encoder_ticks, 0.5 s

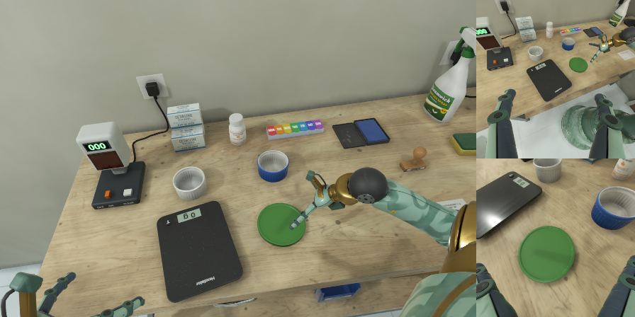R joints -23 36 19 139 -139 67 -84, 319 -252 84, 70 17 -70, 22 -98 -2, 83, tips 0 -73 79, 0 73 80. L joints 58 54 -24 117 -78 82 -105, 380 125 302, 25 -74 -62, -94 -34 2, 83, tips 0 50 96, 0 -49 97. Torso joints 412. Camera 164 96 628, 47 -50 -72, -78 -62 -8
1791,2462,2262,3634,468,2814,1089,83,0,-73,79,0,73,80,2703,2657,1780,3374,1166,2976,852,83,0,50,96,0,-49,97,412

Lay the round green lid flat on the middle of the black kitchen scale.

1822,2410,2142,3579,360,2779,1069,83,0,-73,79,0,73,79,2702,2657,1781,3374,1166,2975,851,83,0,50,96,0,-49,97,413
